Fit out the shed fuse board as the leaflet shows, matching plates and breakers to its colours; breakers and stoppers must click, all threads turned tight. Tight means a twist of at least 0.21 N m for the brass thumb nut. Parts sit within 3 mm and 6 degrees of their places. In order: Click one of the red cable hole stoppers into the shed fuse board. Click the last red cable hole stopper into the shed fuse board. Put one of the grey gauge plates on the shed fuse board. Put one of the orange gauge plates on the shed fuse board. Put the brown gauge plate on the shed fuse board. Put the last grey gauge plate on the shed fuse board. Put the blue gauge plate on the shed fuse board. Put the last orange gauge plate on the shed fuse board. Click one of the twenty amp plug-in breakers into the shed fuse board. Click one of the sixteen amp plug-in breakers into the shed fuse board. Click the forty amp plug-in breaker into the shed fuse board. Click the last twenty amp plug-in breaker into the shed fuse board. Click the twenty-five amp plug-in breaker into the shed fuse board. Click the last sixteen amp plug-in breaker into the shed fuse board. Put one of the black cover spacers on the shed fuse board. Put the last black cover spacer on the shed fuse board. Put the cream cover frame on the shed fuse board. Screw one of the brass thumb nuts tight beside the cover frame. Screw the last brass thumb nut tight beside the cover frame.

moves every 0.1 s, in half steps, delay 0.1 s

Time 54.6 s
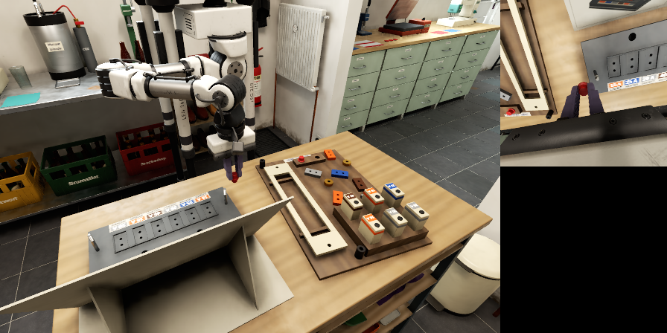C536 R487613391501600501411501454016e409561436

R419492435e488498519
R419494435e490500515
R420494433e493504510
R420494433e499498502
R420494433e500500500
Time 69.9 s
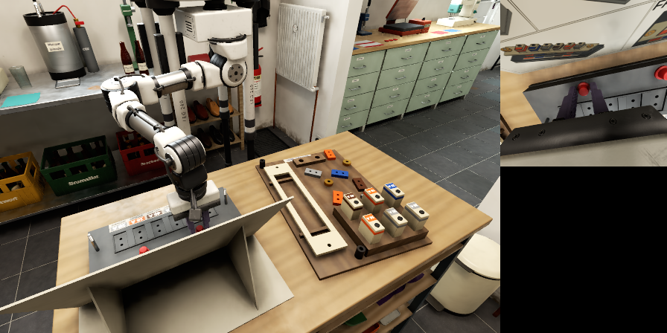C536 R468634365499600500411500454025e410571434

R508454506
R534446526500492500500
R559452547500486500515e505470496
R578468559500482500500e511478488
R584488564500480500500e513492484
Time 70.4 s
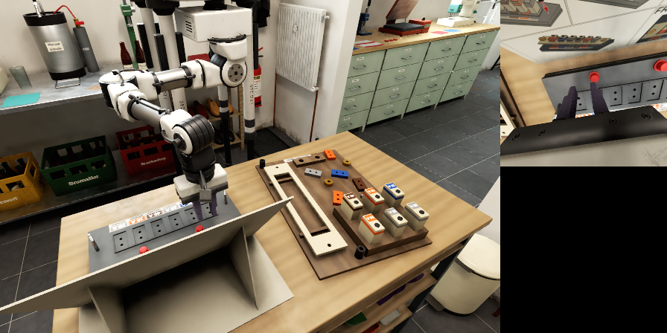C536 R475624370499600500414499449025e410566433

R586502565501480498500e518502478
R585506567501480498500e525498473
R585506567503480499500
R585508567500480500500
R586510565500480500500
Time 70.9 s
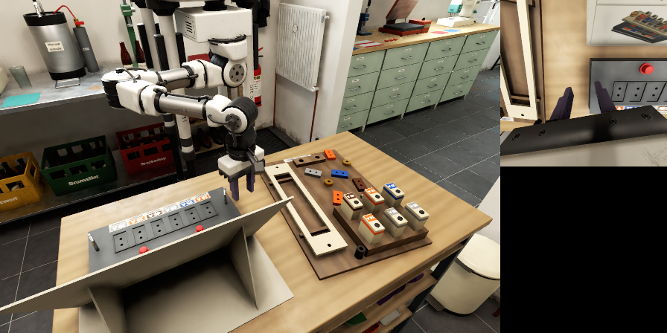C536 R497623388499600500425500434040e416565427

R586510565501480498500e550500456
R586508565501480498500
R585508567500480500500
R587508568500480500500
R585510567501480498500
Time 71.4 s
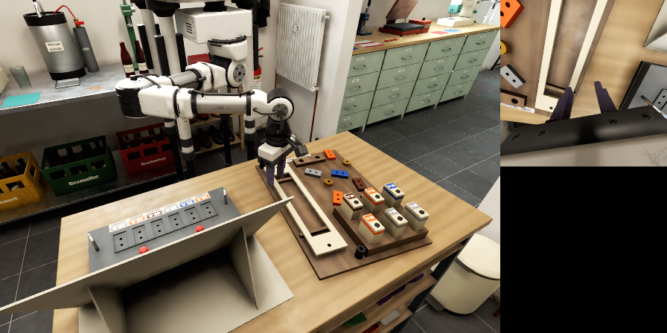C536 R520625405499600500439499421040e431565414

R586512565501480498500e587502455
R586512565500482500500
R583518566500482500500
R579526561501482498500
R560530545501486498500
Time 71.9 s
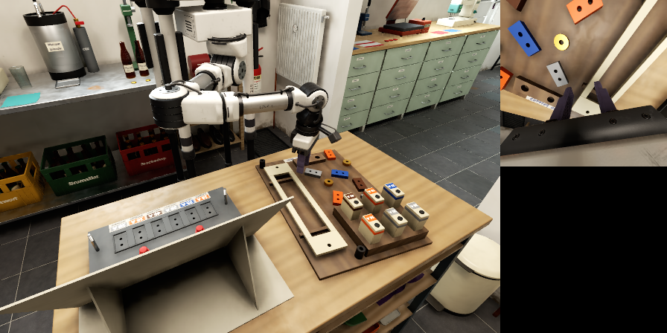C536 R543629423499600500454499411040e456567402

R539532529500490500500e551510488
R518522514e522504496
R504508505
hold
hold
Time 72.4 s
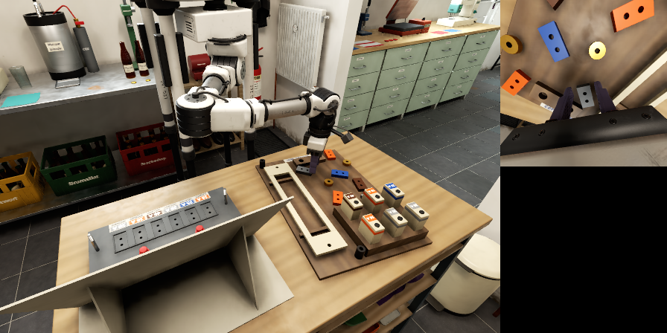C536 R553635430500600500461499408040e468570399

R488492505
R477486510
R469496516
R469510516500498500500
R481510510
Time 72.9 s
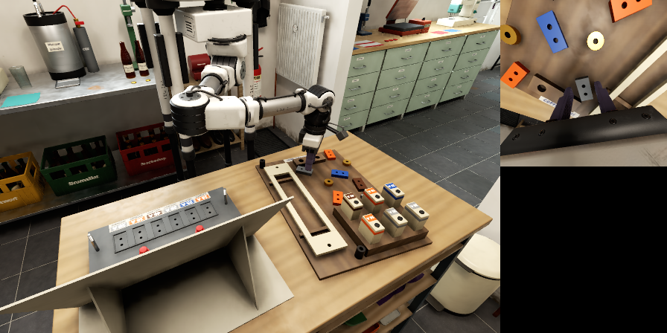C536 R549634433500600500461500408040e464570400

R492504503
hold
hold
R503512499
R503524499
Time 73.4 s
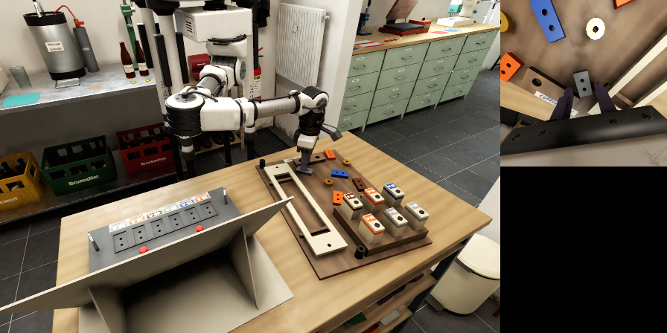C536 R546635434500600500462500408040e462570401

R500526500
R500522500500498500500
R500512500
R500504500
hold
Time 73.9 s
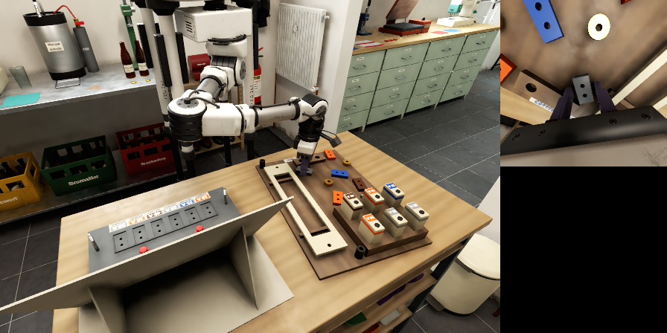C536 R546640434500600500463500407040e463573401

R500500500500500500460
hold
hold
hold
hold
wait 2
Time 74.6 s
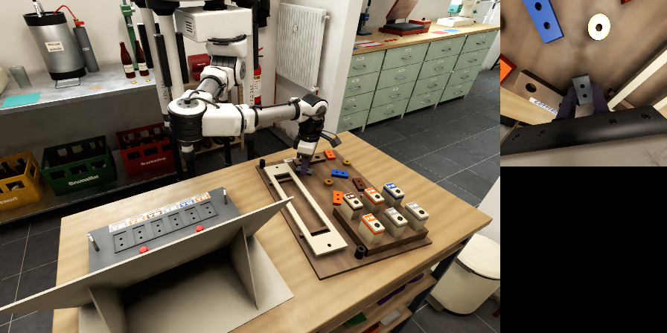C536 R546640434500600500463500407027e463573401

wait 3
R498478499
R495452497e493470501
R484426492500504500500
R471416483500506500500
R449422469500508500500
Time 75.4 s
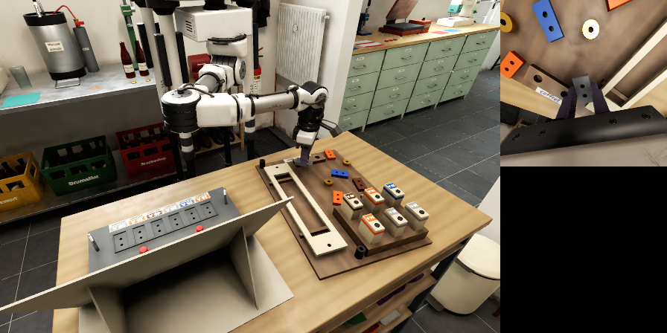C536 R544629432500600500461500408027e460568401

R432438458499510502500e412470531
R419458451499512502500e404476542
R414476449499514502500e402486550
R411490447499514502500
R410496444497514501500
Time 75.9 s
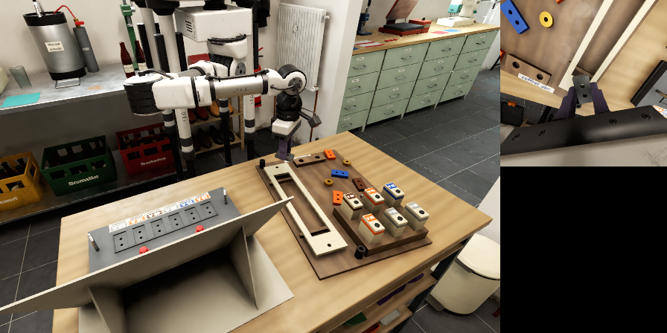C536 R524616420499600499451499413027e437561411

R410498444496516503500
R410498444498516504500e427502563
R411500447499514502500e435500565
R411500447497514501500e442506564
R411498445497514501500e451506560
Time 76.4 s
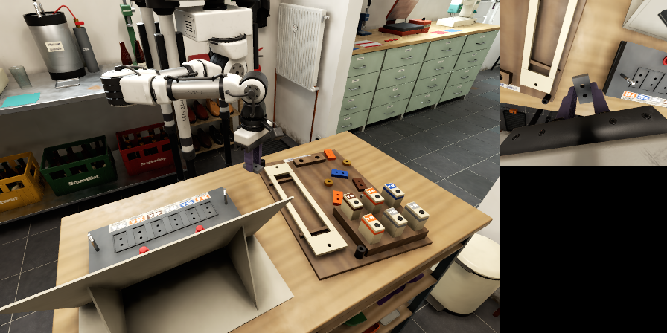C536 R497616404498600497439497421027e412564432

R410498444497514501500e459500557
R409498446496514503500
R411498447496514503500
R411498445497514501500
R411498445497516501500e478502538
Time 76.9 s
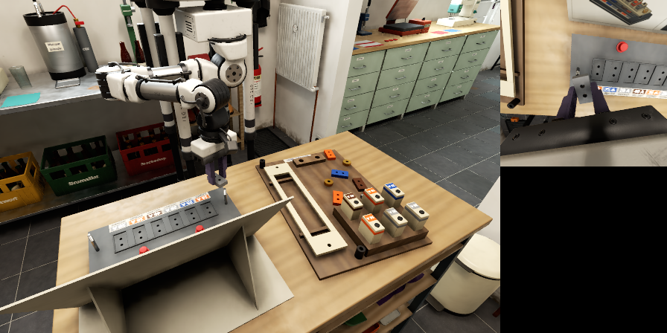C536 R475615391497600496430495429027e404565443

R411498447497516501500e483498532
R409498446497514501500e491498522
R411500445497514501500e490502520
R411498445496514503500e494502512
R411500447496514503500e495500509
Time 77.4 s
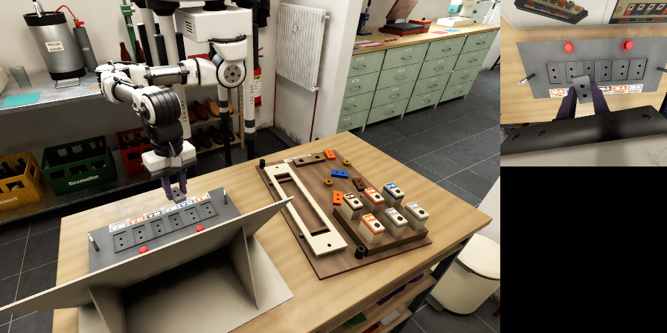C536 R451615376496600494421494439027e400566451

R411504447497514501500e500502500
R411508445497514501500e501500498
R415520447497514501500e504506493
R424538451497514501500
R435554460497512501500
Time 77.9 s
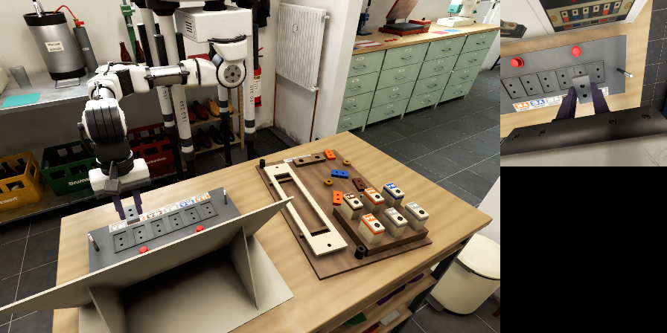C536 R427618361495600493414492450027e400566451

R460560473
R484552487497502501500
R497530496
R500510500
hold
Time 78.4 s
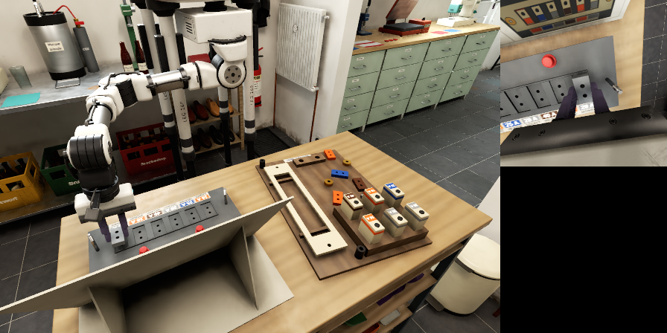C536 R420630357494599492412491454027e401574449

hold
R502506501
R502514501502500501500
R500514500e502496496
R500510500e501496498
R503506504
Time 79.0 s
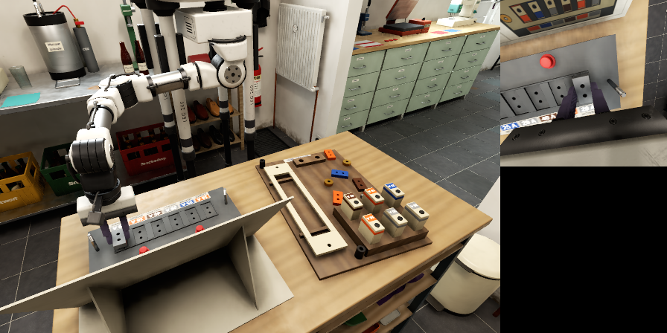C536 R420632357494600493412491454027e401574449

R503504508503500499500
R502502505510500494500
R501504503514500490500
R500506500511500492500
R500506500506500497500
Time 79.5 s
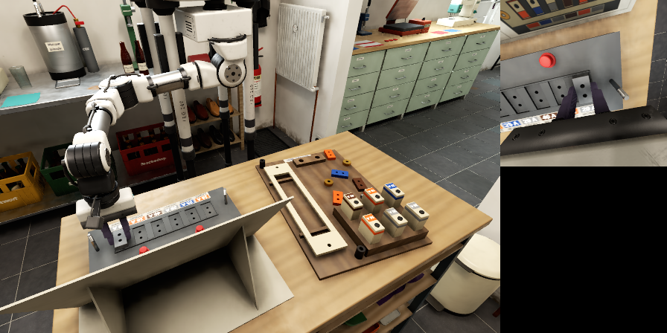C536 R420633357498600498411497454027e402575447

R500504500
hold
hold
R500500500500500500510
R500500500500500500508
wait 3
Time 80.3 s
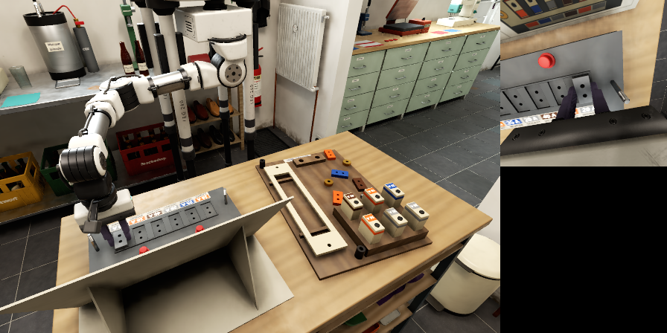C536 R420634357499600501411500454031e402575446

hold
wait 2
R503476499500502500500
R512454502
R541448512500506500500
R570454521500510500505e498472499
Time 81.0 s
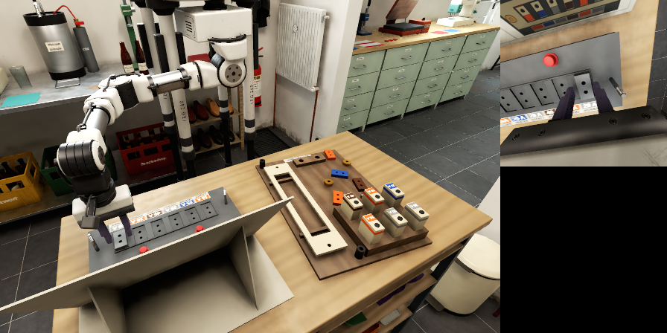C536 R421629357499600501411500454035e402573445

R590468527500512500500
R598484528500514500500
R602498529501516498500
R602504529503514499500e511498479
R602504529502514501500
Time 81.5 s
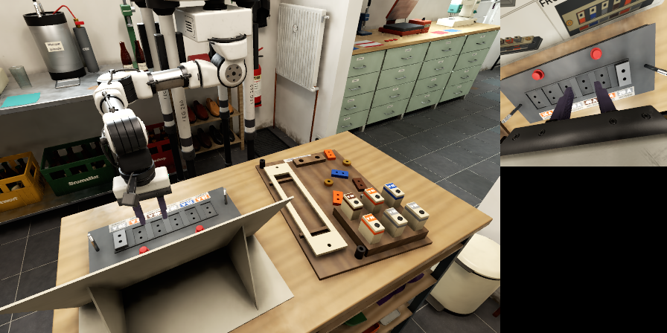C536 R444622364499600500406499465040e403570444

R602504529500514500500
R601506530501514498500
R600506529501514498500e527500462
R601506528500516500500e529498461
R602506529500516500500e534504457
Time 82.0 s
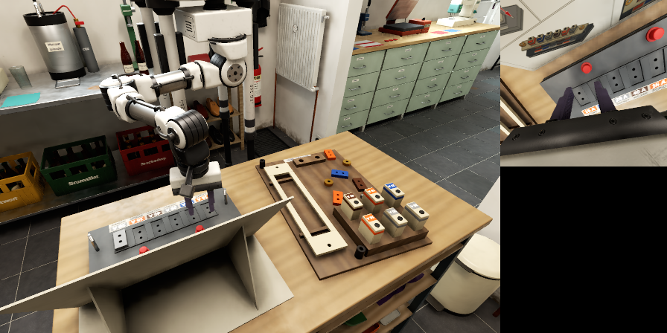C536 R472624372499600501402499478040e409571436

R602506529501514498500e540506453
R601506530501514498500e546498450
R601506530500514500500
R602504529500514500500
R602504529498514499500
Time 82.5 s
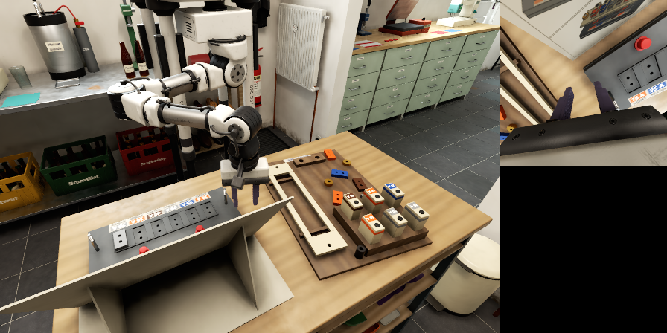C536 R499625380499600501400499492040e420571422

R601506530499514497500
R600506529501514498500e572498452
R601506528500514500500
R601506530500516500500
R601504530501516498500
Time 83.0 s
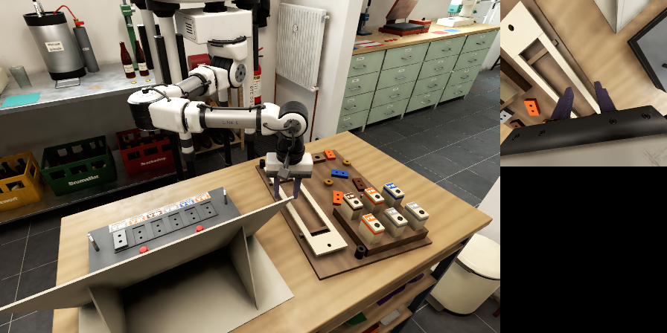C536 R527627388499600500400499506040e439571409

R602506529501514498500e589502467
R601510530498514499500e589500472
R600516529498514499500e591504477
R594524527500512500500e590516484
R571528519500510500500e568512490
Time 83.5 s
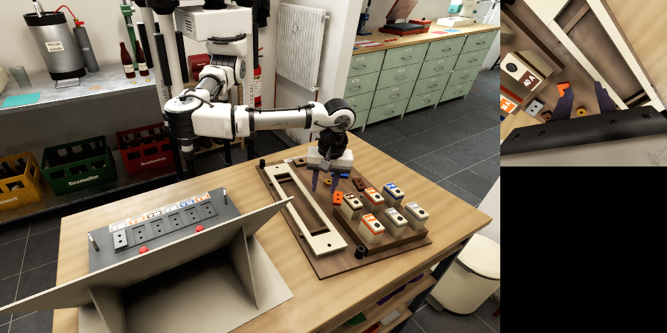C536 R554629396500600500402500520040e464572400

R543532513
R520520506499502497500
hold
R500502500500500500500
hold
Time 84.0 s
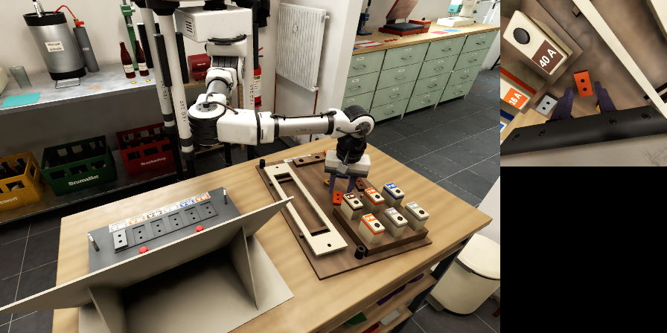C536 R566635399500600500403500525040e475575399

R500502500
R500512500
R500524500
R500528500
R500524500
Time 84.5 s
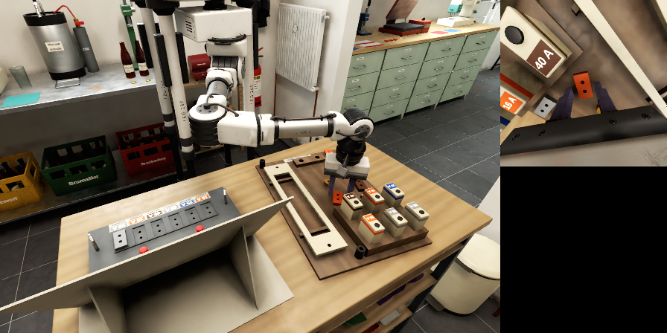C536 R566638399500600500403500524040e475578399

R500514500
hold
hold
R499500502500498500460
hold
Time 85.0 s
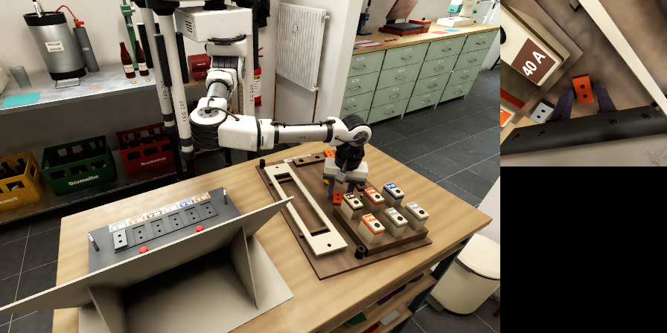C536 R566641399500600500403500524040e475579399

R500500500500500500500
hold
hold
hold
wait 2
R490480497500498500500
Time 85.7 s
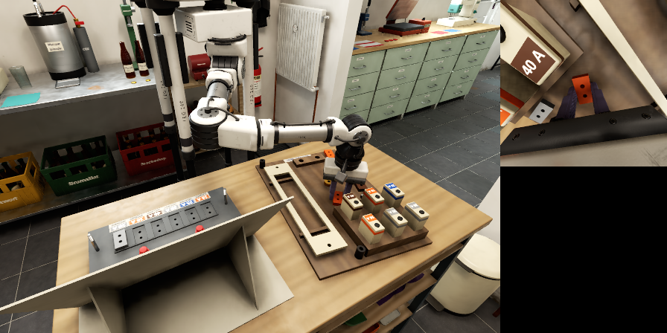C536 R566641399500600500403500524027e475579399

R477462492500496500500
R447458486500492500500e448476505
R419464478499488502500e420474510
R406474473499486502500e410478516
R402486472499486502500e409486523
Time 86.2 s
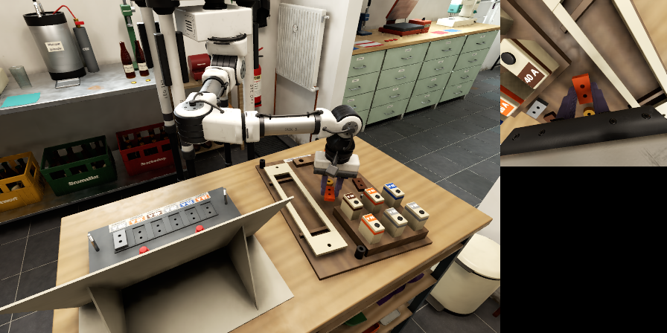C536 R555633396500600499402500518027e465574400

R399490472499486502500
R399492472499484502500
R399494472498484504500e415490537
R399494472498484504500e419488539
R399494472498486504500e424492546
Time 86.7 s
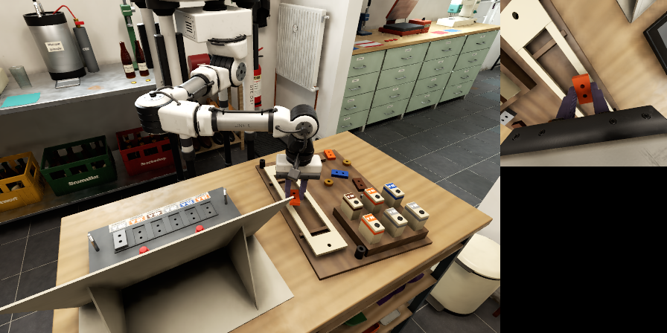C536 R528630389499600498400499504027e440572409

R399492472499486502500e424492551
R399494472499484502500e430492552
R399494472498484504500e437494553
R400494471498486504500e444496552
R399494472499486502500e447496554
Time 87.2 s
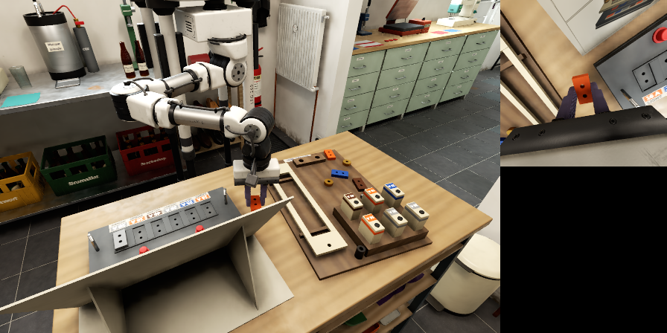C536 R498628381497600496401497488027e417570425

R399494472499486502500e452494554
R401494473496484503500e456490554
R399494472498484504500e463492549
R399494472499486502500e466498548
R400492471499486502500
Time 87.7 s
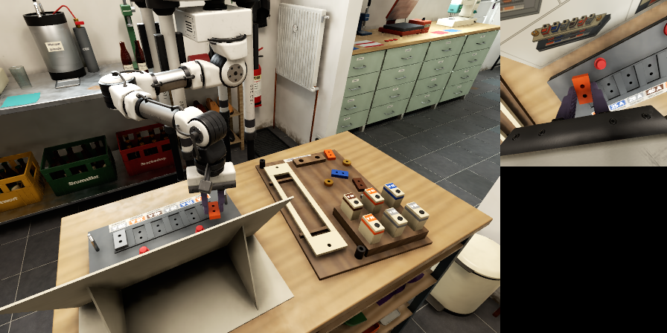C536 R473627374496600495403495475027e408568437

R399494472498484504500
R401496473498484504500
R401498473498486504500e483494532
R401504473498486504500e486494527
R405510475499486502500e488502523
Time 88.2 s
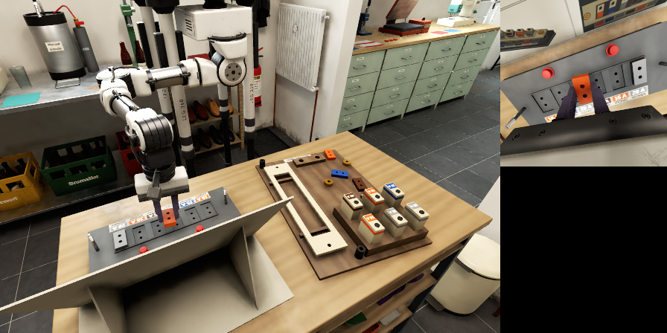C536 R446625366495600493408493462027e401568447

R429520481499488502500e493508514
R455528488e496512507
R480520494499498502500
R495506497
hold
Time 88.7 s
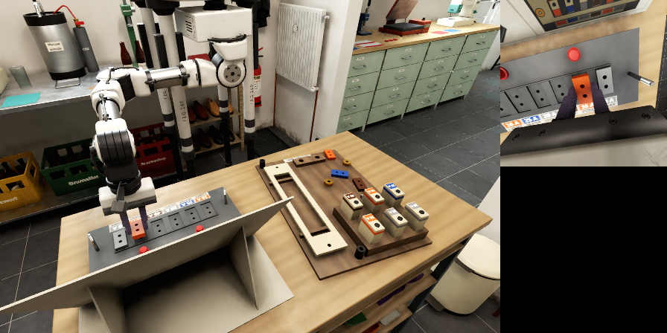C536 R430630362494600492411491455027e400570451

hold
R502508501500498500500
R503516499
R501516498
R500510500
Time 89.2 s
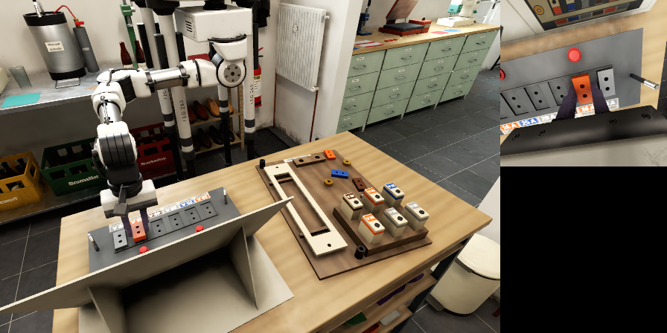C536 R430632362494600492412491454027e400571451

R502506505
R503502508504500497500
R502504505510500494500
R502506501514500491500
R500506500511500492500
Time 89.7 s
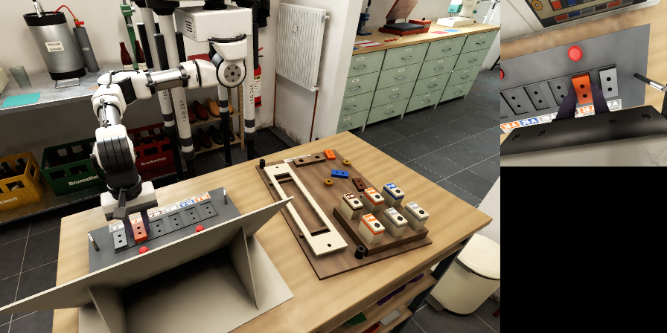C536 R430634363497600496411496454027e400572450

R500506500506500497500
R501504498503500499500
hold
hold
R500502500500500500510
R500502500500500500508
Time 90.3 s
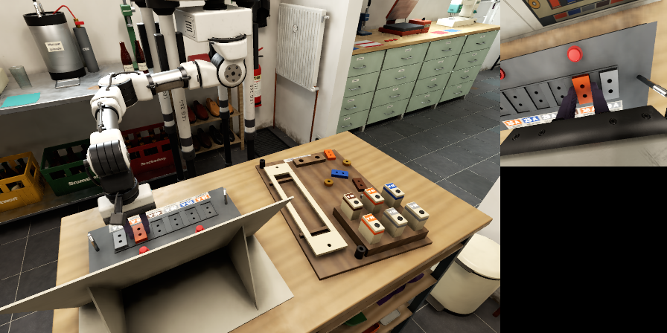C536 R430634363499600501411500454027e401573448

R500500500
hold
hold
hold
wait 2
R502476501
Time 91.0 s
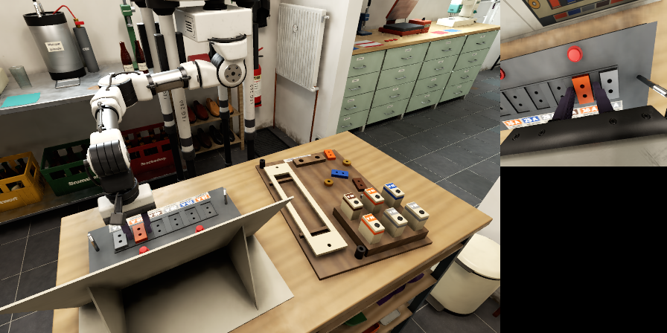C536 R430634363499600501411500454035e401573448

R510454503e498472499
R540446514500502500500e501468498
R571450524500506500505
R591466529500508500500e505484491
R599484531500508500500e510488485
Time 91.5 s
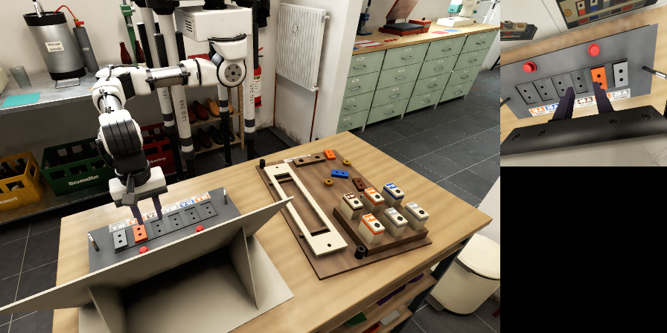C536 R441623366499600500410500456035e401568447

R602498533501508498500e512494477
R603504536501508498500e517502471
R602502533500506500500e518496469
R601508535500506500500e524504463
R602504533501508498500e528500458
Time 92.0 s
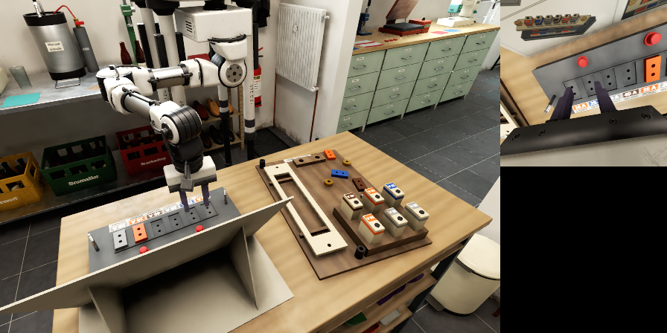C536 R468623375499600500407499463040e405566441

R602506533501508498500
R602506533500508500500
R602506533500508500500
R601506535501508498500e554498445
R601504535501506498500e555498445
